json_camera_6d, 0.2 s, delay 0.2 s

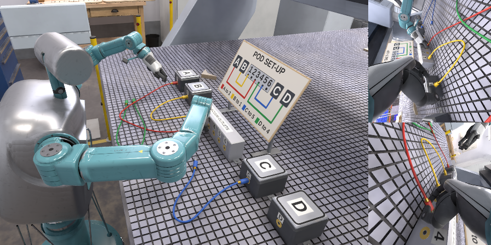R 85 24 1129, 40 65 64, -38 -52 76, 4, tips 18 33 107, 19 58 108, 7 45 63. L -106 -204 1285, 37 56 74, -62 -44 65, 14, tips 17 -27 106, 17 -68 108, 7 -43 74. Base. Camera 677, 1 -83 -56
{"right": {"position": [0.085, 0.024, 1.129], "rotation": [-0.836, 0.547, -0.038, -0.377, -0.523, 0.764], "gripper": 0.004, "thumb": [0.018, 0.033, 0.107], "index": [0.019, 0.058, 0.108], "middle": [0.007, 0.045, 0.063]}, "left": {"position": [-0.106, -0.204, 1.285], "rotation": [-0.694, 0.695, -0.188, -0.621, -0.445, 0.646], "gripper": 0.014, "thumb": [0.017, -0.027, 0.106], "index": [0.017, -0.068, 0.108], "middle": [0.007, -0.043, 0.074]}, "base": [0.000, 0.000, 0.000]}

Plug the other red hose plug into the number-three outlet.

{"right": {"position": [0.093, 0.022, 1.130], "rotation": [-0.836, 0.548, -0.035, -0.376, -0.524, 0.764], "gripper": 0.000, "thumb": [0.019, 0.054, 0.094], "index": [0.023, 0.038, 0.094], "middle": [0.007, 0.045, 0.063]}, "left": {"position": [-0.106, -0.204, 1.285], "rotation": [-0.694, 0.695, -0.188, -0.620, -0.445, 0.646], "gripper": 0.014, "thumb": [0.017, -0.026, 0.106], "index": [0.017, -0.068, 0.107], "middle": [0.007, -0.043, 0.074]}, "base": [0.000, 0.000, 0.000]}
